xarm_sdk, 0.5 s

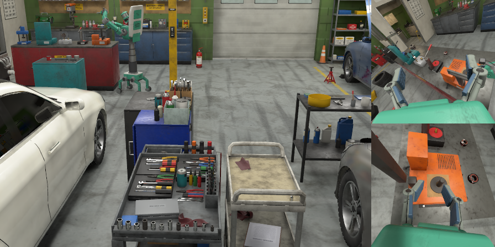R 612 -27 675, 72 16 -67, 21 -98 0, 42. L 549 200 1014, 89 -38 -26, -44 -88 -19, 116. Base. Camera -4409 6649 1643, 42 -85 -33, -90 -44 0
right.set_servo_cartesian([611.5, -26.6, 674.7, -179.6, -47.7, 11.6])
right.set_gripper_position(306)
left.set_servo_cartesian([549.4, 199.8, 1014.2, -144.3, -71.4, -60.5])
left.set_gripper_position(850)
base.move(0.0, 0.0, 0.0)

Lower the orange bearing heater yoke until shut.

right.set_servo_cartesian([570.1, 24.6, 791.9, -180.3, -51.4, 21.9])
right.set_gripper_position(252)
left.set_servo_cartesian([549.5, 199.8, 1014.5, -144.2, -71.3, -60.7])
